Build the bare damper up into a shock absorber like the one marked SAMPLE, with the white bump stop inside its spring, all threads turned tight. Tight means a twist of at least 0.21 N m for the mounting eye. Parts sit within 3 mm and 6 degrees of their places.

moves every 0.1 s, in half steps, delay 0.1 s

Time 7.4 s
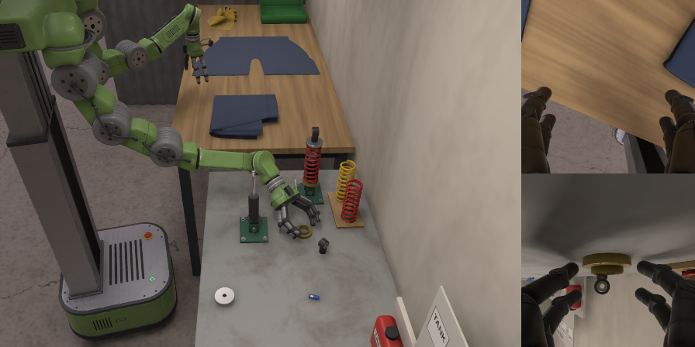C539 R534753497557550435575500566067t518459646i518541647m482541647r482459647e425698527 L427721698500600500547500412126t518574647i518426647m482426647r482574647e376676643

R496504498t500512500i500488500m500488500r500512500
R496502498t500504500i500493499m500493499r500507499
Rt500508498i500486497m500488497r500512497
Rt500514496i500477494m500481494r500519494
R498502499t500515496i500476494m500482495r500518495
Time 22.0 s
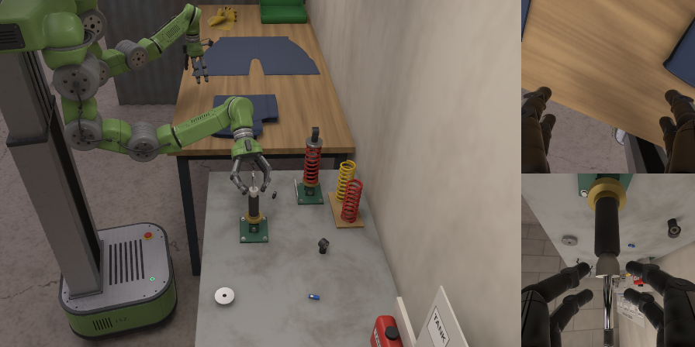C539 R493714499521559422597500526043t518471647i518530647m482528646r482472646e408695528 L427721698500600500547500412126t518574647i518426647m482426647r482574647e376676643

R474490548498500499500
R457486543t500499500
R428478529498498499500m500501500
R405474515498498499500
R392472510497498501500
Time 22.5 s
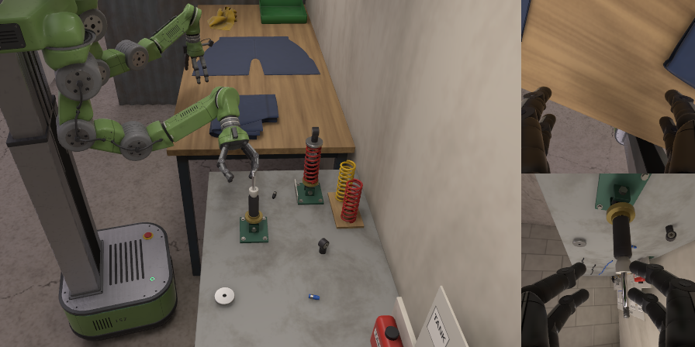C539 R481710510523558422596500528050t518467647i518533647m482532647r482468647e401695530 L427721698500600500547500412126t518574647i518426647m482426647r482574647e376676643

R402474507497498501500
R426478502497500501500
R453486498497502501500
R480494496 L501500498
hold
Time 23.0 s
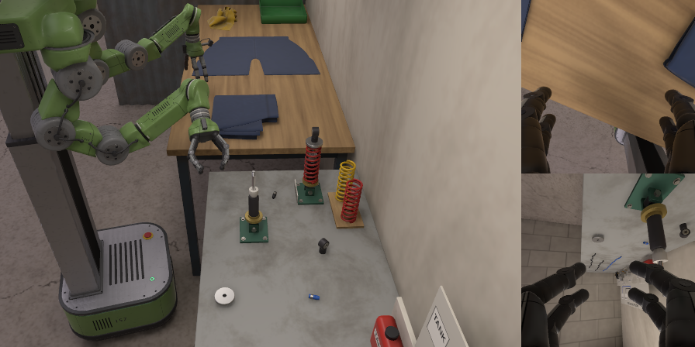C539 R461705512525556421595500530050t518467647i518533647m482533647r482468647e384695524 L427721698500600500547500412126t518574647i518426647m482426647r482574647e376676643

R497500497
hold
hold
hold
hold
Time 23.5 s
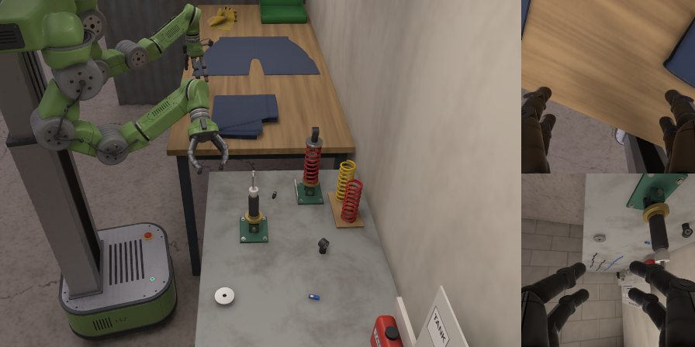C539 R461705512524556421596500529050t518467647i518533647m482533647r482468647e383695524 L427721698500600500547500412126t518574647i518426647m482426647r482574647e376676643

R498502499
hold
hold
hold
B500497500
B500487500
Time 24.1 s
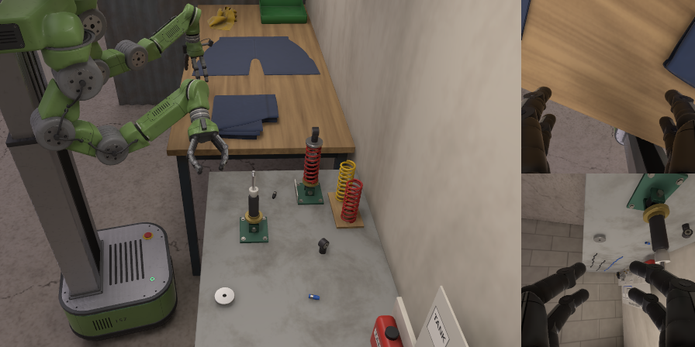C539 R461705512524556421596501529050t518467647i518533647m482533647r482468647e383695524 L427721698500600500547500412126t518574647i518426647m482426647r482574647e376676643

B500472500
B499459500
B499449500
L500494489502500501500 B499443500
B499443500
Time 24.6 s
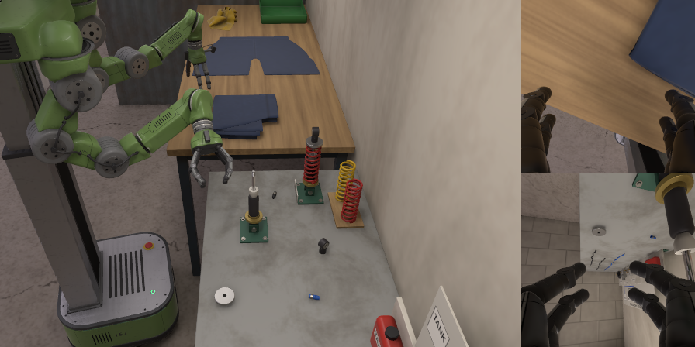C539 R466705493524556421596501529050t518467647i518533647m482533647r482468647e387695508 L432721679500600500547500412126t518574647i518426647m482426647r482574647e380676627

B499448500
B500457500
B500470500
B500486499
B501494500
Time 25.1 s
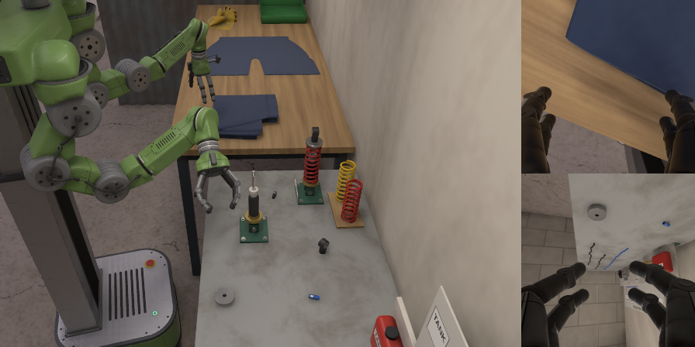C539 R472706469524557421596501529050t518467647i518533647m482533647r482468647e394695483 L438720655500600500547500412126t518574647i518426647m482426647r482574647e386676602

L494502508 B505492500
B510483500
B515474500
B519465500
B522458500
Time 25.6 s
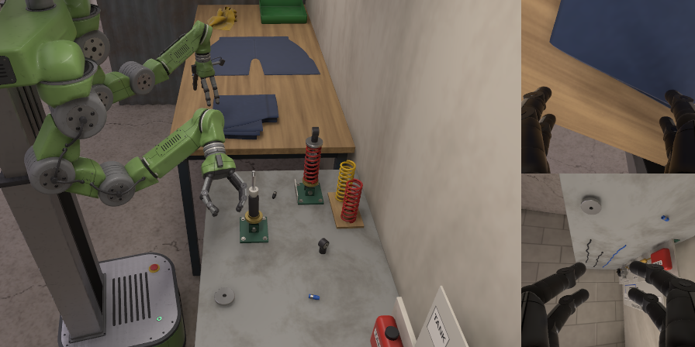C539 R478705464524556421596500529050t518467647i518533647m482533647r482468647e400695477 L444721650500600499547499412126t518574647i518426647m482426647r482574647e392676596

B525452501
B528448501
B530445501
B532442500
B533440500
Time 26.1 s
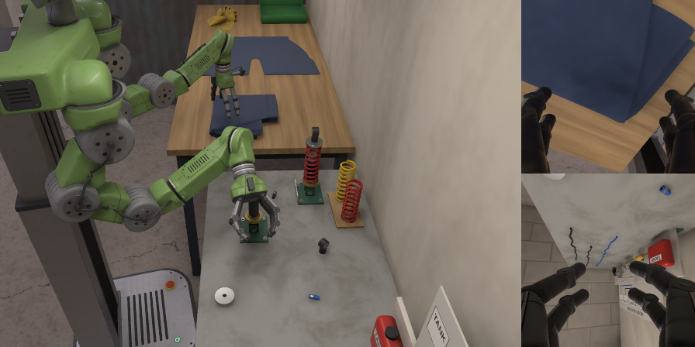C539 R500705441524556421596500529050t518467647i518533647m482533647r482468647e420695455 L465721627500600500548500412126t518574647i518426647m482426647r482574647e412676574

B532440501
B532441501
B531443500
B529447500
B526452501
